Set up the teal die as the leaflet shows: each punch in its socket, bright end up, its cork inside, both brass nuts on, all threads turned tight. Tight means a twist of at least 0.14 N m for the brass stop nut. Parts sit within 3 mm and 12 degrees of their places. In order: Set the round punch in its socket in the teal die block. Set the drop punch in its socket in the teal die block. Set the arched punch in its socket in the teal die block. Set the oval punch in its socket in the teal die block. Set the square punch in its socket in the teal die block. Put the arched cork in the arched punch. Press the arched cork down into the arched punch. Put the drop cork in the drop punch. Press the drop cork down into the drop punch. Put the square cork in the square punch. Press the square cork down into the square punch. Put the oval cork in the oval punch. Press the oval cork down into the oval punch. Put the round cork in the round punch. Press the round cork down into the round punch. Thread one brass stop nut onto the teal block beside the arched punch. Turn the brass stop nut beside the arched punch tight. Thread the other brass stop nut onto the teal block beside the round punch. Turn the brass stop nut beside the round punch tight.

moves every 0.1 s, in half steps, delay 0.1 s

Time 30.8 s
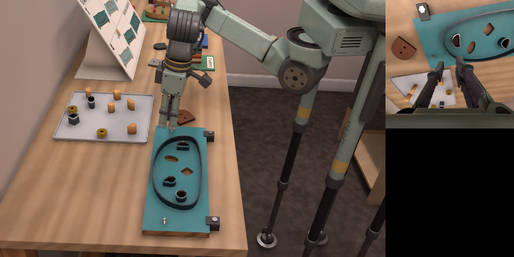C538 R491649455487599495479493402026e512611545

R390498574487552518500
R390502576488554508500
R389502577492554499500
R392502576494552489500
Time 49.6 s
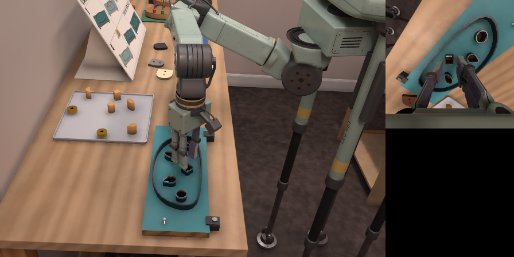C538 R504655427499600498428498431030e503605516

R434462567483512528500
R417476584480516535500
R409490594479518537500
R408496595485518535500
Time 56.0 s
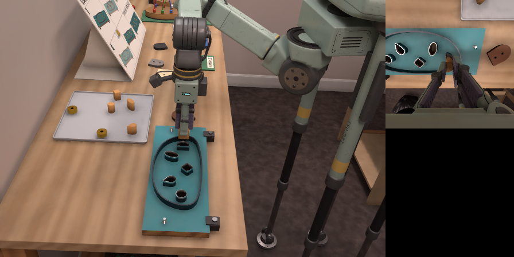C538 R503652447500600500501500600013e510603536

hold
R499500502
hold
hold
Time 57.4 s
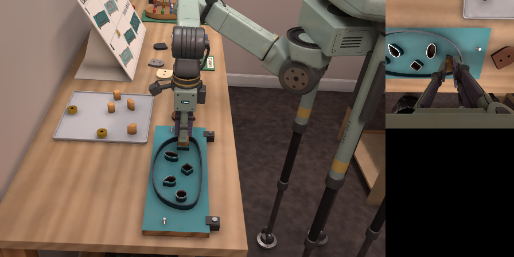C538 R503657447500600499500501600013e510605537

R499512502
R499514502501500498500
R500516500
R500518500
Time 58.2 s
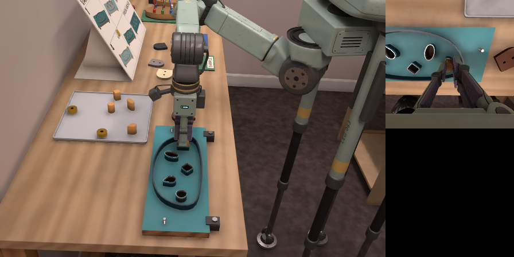C538 R503660447500600499500501600013e509607537

hold
R500500500
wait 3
R500500500500500500510
R500500500500500500508
hold
hold
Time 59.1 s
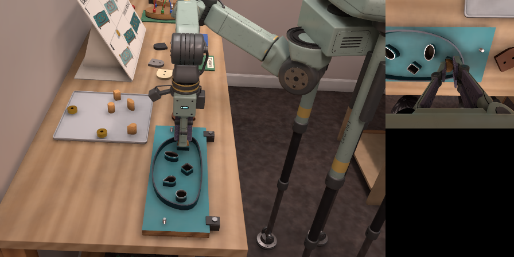C538 R503660447501600499500501600013e509607537

hold
hold
R500498500
R500486500
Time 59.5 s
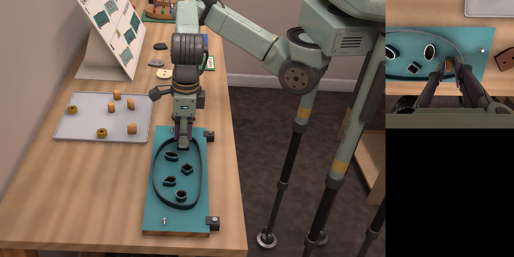C538 R503660447501600499500501600022e509607537

R499476502
R501480509
R501490515
R499500519
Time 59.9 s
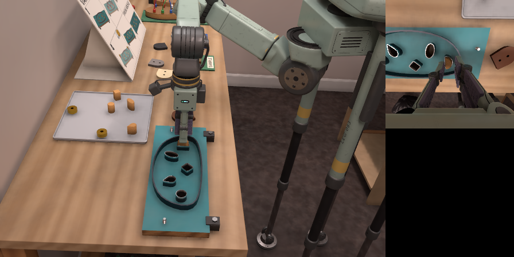C538 R503656449500600499501501600022e511605539

R500506517
R502514511
R500518504
R499520502
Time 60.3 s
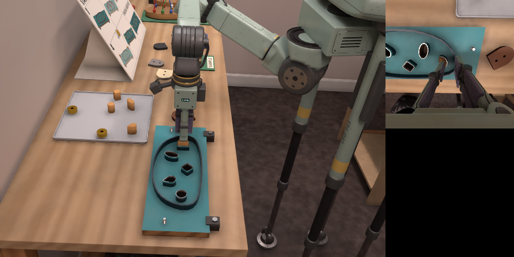C538 R503658451500600499500501600022e511606541

R499526502502500501500
R499528502
R500526500
R499524502
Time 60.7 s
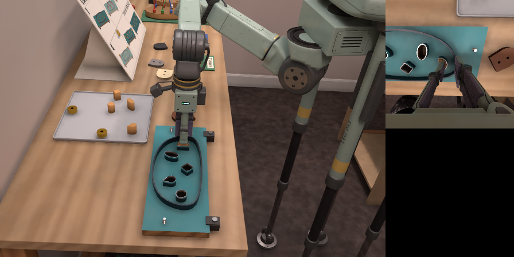C538 R503660451500600498500502600021e511607542

hold
hold
R499516504504500500503
R499508504
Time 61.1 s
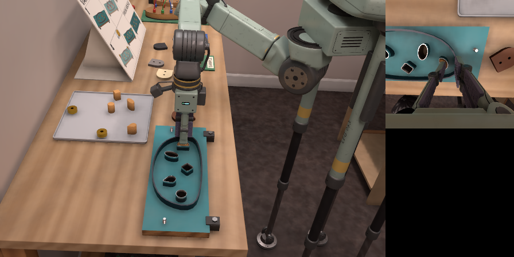C538 R503660451500600498500502600021e511607542

R496494505
R489478506503496499500
R470470512503488499500
R449472521502480501500
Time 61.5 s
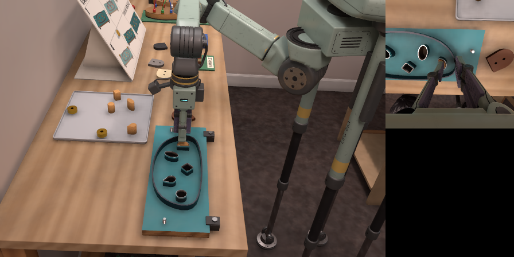C538 R500656453500600499496501600025e512606542

R422484530500470500500
R401494539500462500500
R394502541502458501500
R404506538502462501500
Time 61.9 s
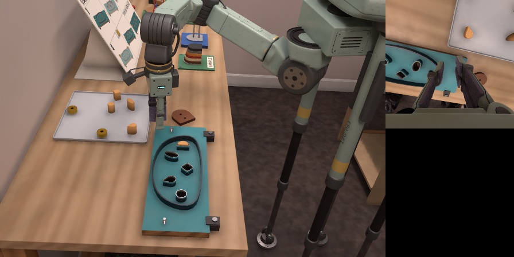C538 R481654460501600499471501596025e511611544

R425510529499470502500e497510501
R447514520499480502500e503496503
R472514511501488503500e504490501
R490512503
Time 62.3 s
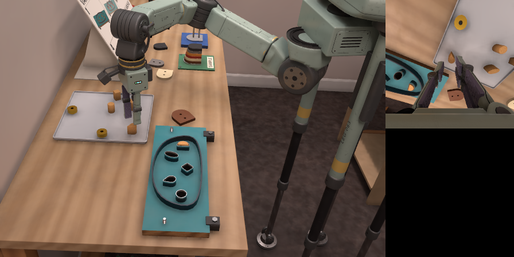C538 R469657465501600499455501590025e511612544

R499510502
hold
hold
hold
R500508500
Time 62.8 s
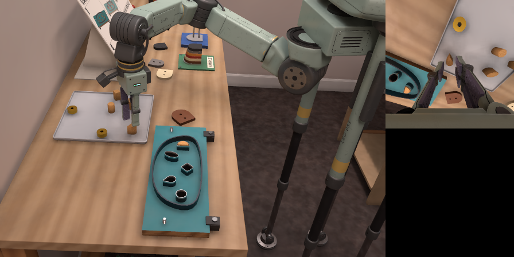C538 R469658465500600500455500589025e511612544

R500516500
R500520500
R500520500
R500516500
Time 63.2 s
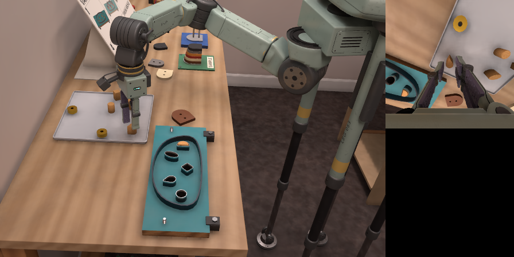C538 R469662465500600500455500589025e511614545

R500510500
hold
hold
hold
R500500500500500500484
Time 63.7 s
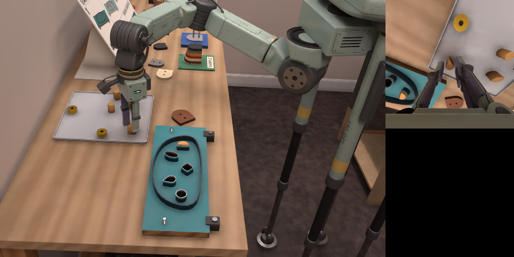C538 R469663465500600500455500589025e510614545

hold
hold
hold
hold
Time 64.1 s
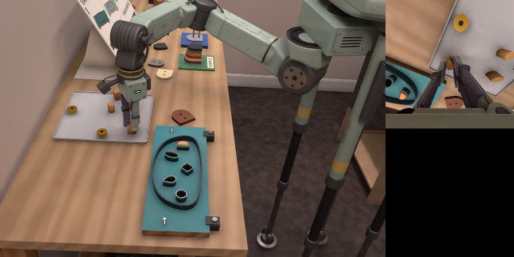C538 R469663465500600500455500589016e510614545

hold
R500496500
R500488500
R500474500
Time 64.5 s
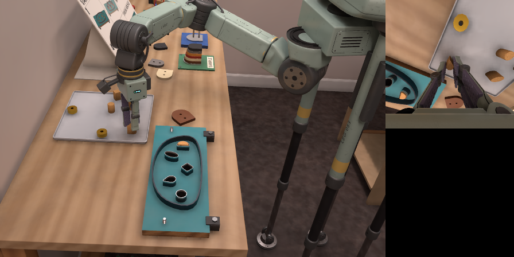C538 R469662465500600500455500589015e511614545

R500460500
R505452491
R513454477500502500500
R527464452500504500500
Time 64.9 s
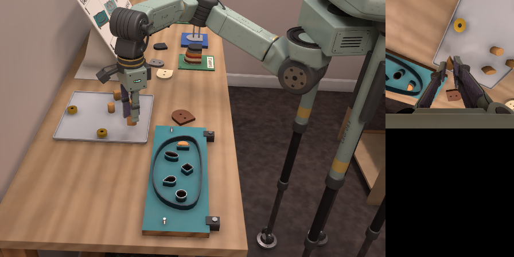C538 R470653463500600500456500590015e511609542

R542480424500506500500
R556492397500506500500
R564498383500508500500
R568500378498508499500
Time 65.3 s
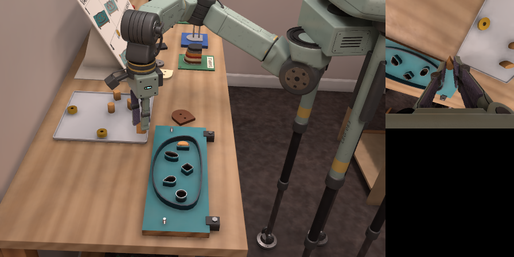C538 R481650443500600500460500592015e507604528

R567502380498508499500
R561502391498508499500
R552504404498508499500
R536508433e493504440
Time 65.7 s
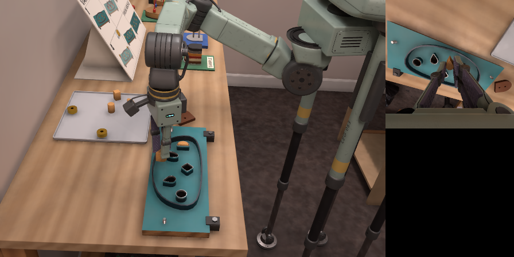C538 R494650420500600500466500594015e504601509

R522512459
R509514482500502500500
R502510494
R500506500
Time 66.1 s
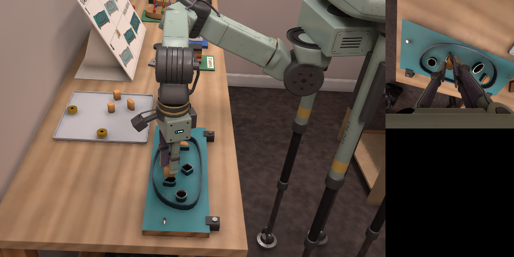C538 R497653414500600500467500594015e503602504

hold
R500502500
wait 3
R500502500
R500506500
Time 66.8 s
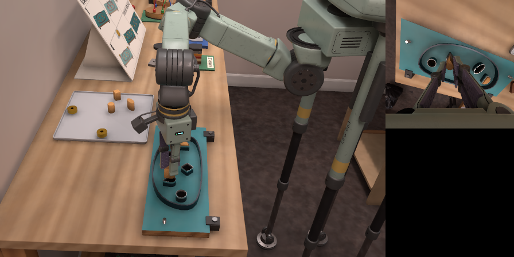C538 R497653414500600500467500594015e503602504

R500510500498502499500
R499510502
R501510503
R502510501
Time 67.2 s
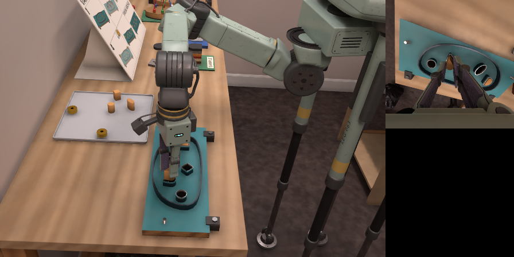C538 R497655415501600499468501595015e502603505

R500512500
R498512499
R500512500
R500514500
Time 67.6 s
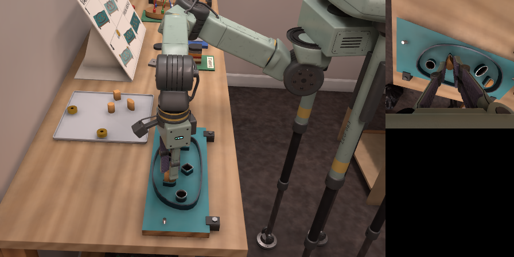C538 R497657415500600499468501595015e502604505

R500514500
R500516500
R500518500
R500520500
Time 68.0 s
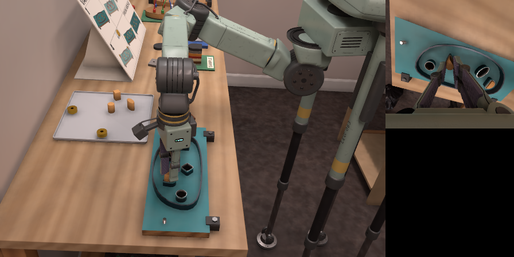C538 R497659415500600499468501595015e502605505

R500516500
R500512500
hold
hold
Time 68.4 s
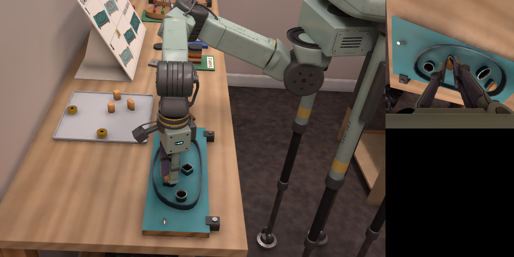C538 R497660415500600499468501595015e502605505

R500500500
hold
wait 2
R500500500500500500510
R500502500500500500508
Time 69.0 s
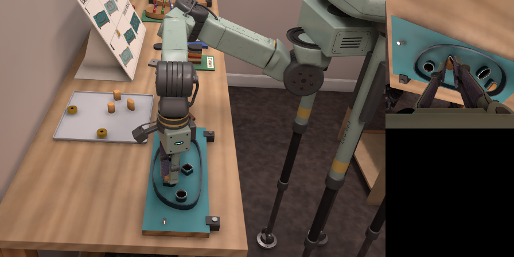C538 R497660415501600499468501595017e502605505

hold
R500500500
hold
R500488500
R500474500
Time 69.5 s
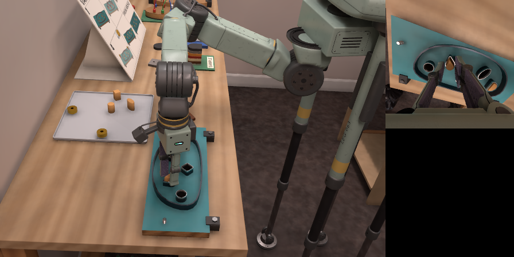C538 R497660415501600499468501595024e502605505

R498474506
R493486512
R489498517
R488504519
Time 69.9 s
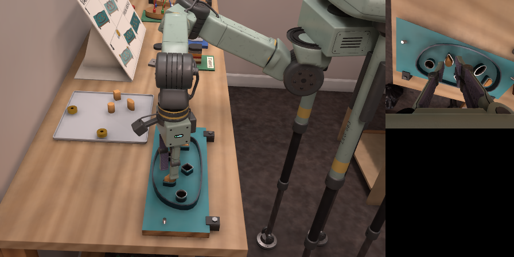C538 R496656416500600499468501595024e503603507

R493512512
R498518506
R500520500
R500522500
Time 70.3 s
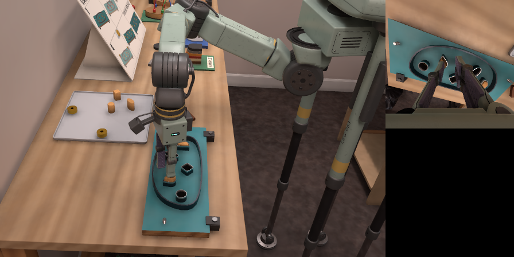C538 R495658418500600499468501595023e502605509

R500528500
R499528502
R499524502
hold
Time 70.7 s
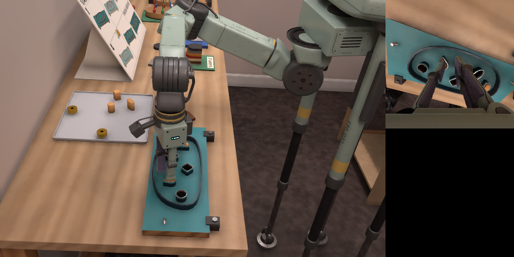C538 R495660418500600497468502595023e502606509

R500522504504500500500
R500522504
R500522504504500500503
R499514504
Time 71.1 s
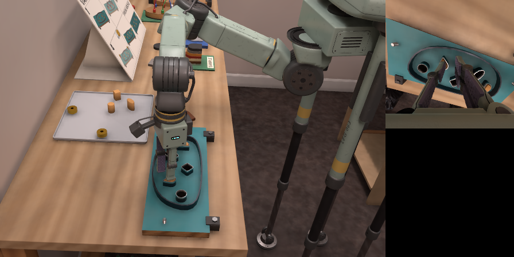C538 R495660418500600497468503595024e502606510

R499504504
R497484507504500501500
R495462513500498504500
R484446530496498511500e510486536
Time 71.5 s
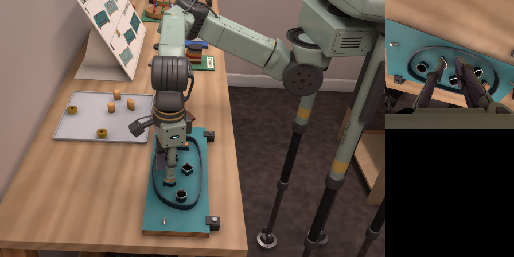C538 R494658419500600498468502595027e503604511

R470444555489496517500e507510567
R455458584486494527500e517518607
R445476605483494534500e535516633
R439490616488494536500e546520637
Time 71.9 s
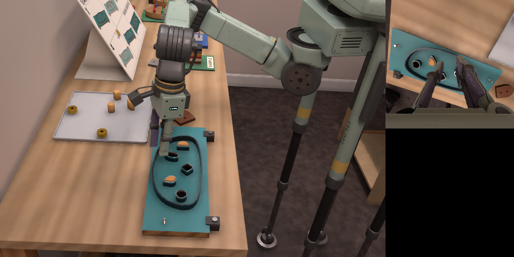C538 R487648433484598489464504593027e507606531

R437496619494494532500e553524625
R438500618502494522500
R440500618509494516500
R442500619515494506500
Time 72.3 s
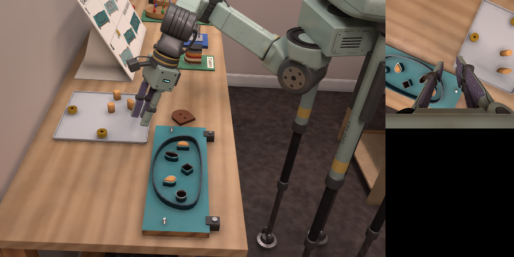C538 R474647458465593485459499591027e518611555

R442502619517496494500
R441502621518496481500e528494528
R443504622518494470500e515492512
R446510612514492465500
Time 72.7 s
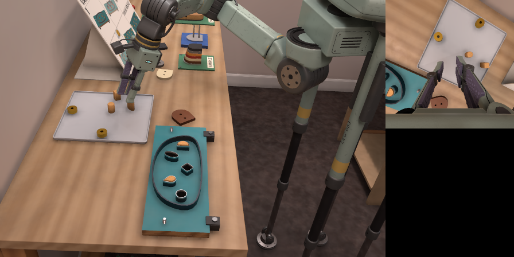C538 R462647484473596495455492589027e525611562

R453520602510494463500
R463532580505496470500
R474540556503496480500e490512494
R484538530502498488500e495506496
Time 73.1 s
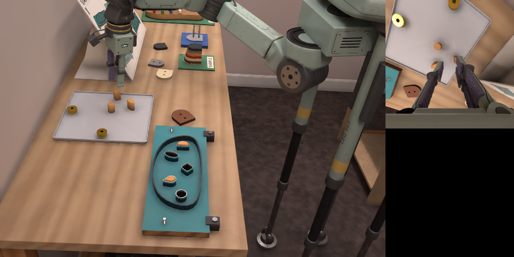C538 R453652504497600499450500587027e522614560

R494530510
R500518500
R500510500
hold
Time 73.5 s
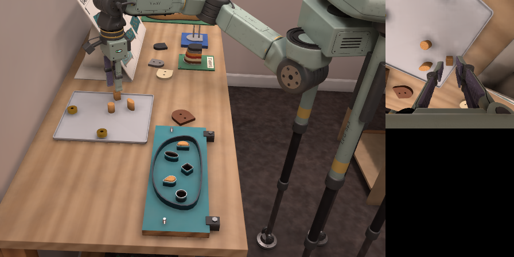C538 R451658507501600499449501586027e522615560

hold
hold
R500506500
R500514500
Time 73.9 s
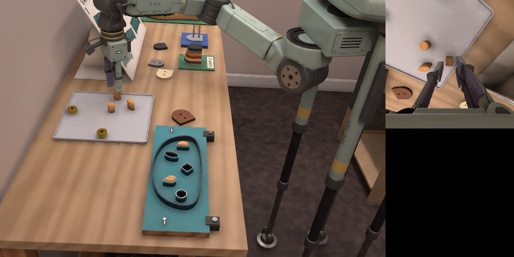C538 R451658507500600500450500586027e522615560

R500520500
R500520500
R501516498
R500510500
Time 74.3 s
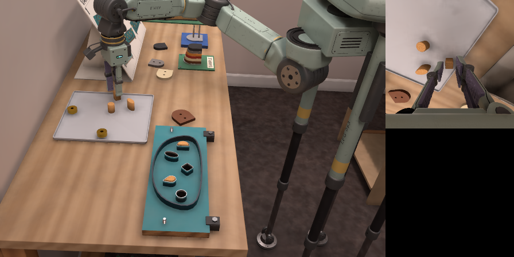C538 R451662507500600500450500586027e522617561

R500504500
hold
hold
R500500500500500500483
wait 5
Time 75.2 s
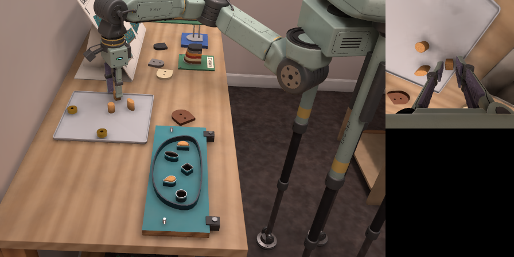C538 R451663507500600500450500586026e522617561

hold
hold
hold
hold
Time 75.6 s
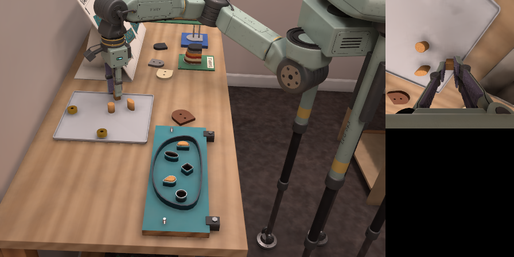C538 R451663507500600500450500586017e522617561

R500494500
R500486500
R501470498
R501450498
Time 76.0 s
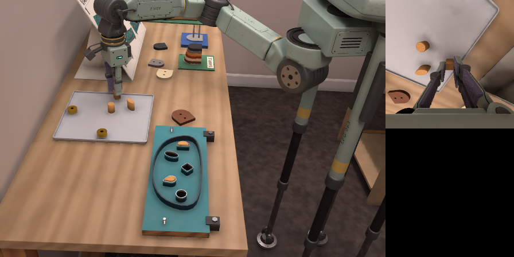C538 R451661507500600500450500586017e522616561

R506436490500500504500
R517432472500498511500
R533442446498494521500
R548458424497492531500
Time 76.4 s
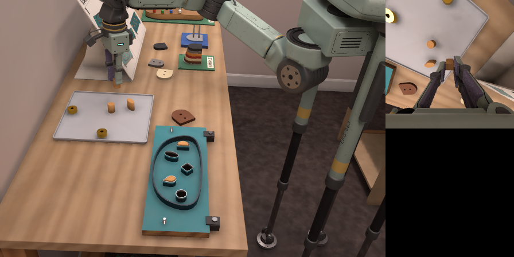C538 R454648502494600500449498586017e524609560

R558478409495492535500
R567490397491492535500
R569498392489490528500
R573500389488488519500
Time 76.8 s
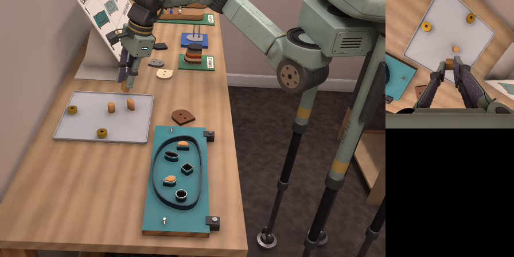C538 R467643482470595495446487583017e528605562

R572502390490488509500e472494468
R574502391492488499500e458496452
R574502389494490487500e435512430
R574500391500490478500e429510411
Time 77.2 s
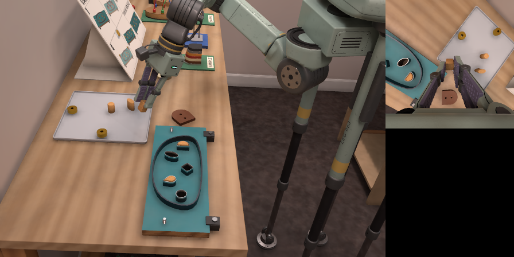C538 R480643462465593487440488579017e523603556

R573502393507490471500e436492392
R575502394515488467500
R572506401517490466500
R559514418517492472500
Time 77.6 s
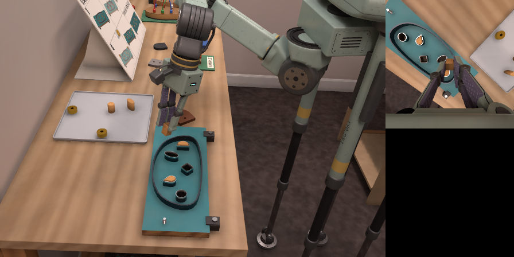C538 R498644436488599492432498573017e507601527

R540524445512496481500
R523534468506498490500
R512536485502498494500
R504530495
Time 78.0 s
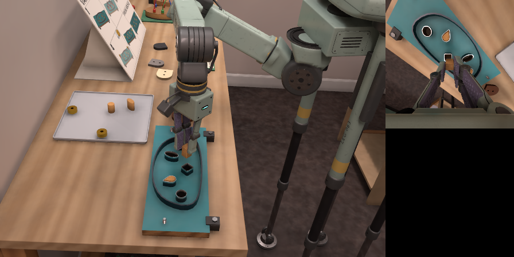C538 R506650426500600500430500571017e504602515

R501520498
R498512499
hold
hold
